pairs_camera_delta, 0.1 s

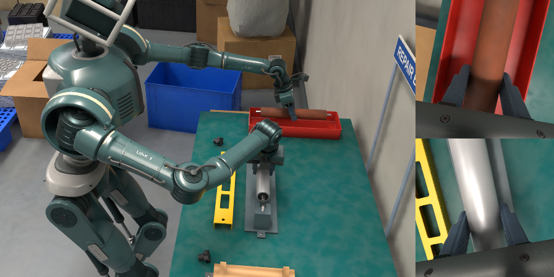R 176 103 1448, 2 58 82, 100 6 -7, 39. L 334 -94 1770, 37 77 52, -8 58 -81, 39. Base. Camera 1827, 0 -81 -59

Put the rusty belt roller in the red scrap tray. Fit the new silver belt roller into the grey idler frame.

R: position x=-1 y=+8 z=+6 rotation rx=+0.1 ry=+0.1 rz=+0.0 grip=-10 | L: position x=-1 y=+14 z=+10 rotation rx=+0.2 ry=+0.3 rz=-0.3 grip=-10 | base forward=+0 left=+0 turn_left=+0.0
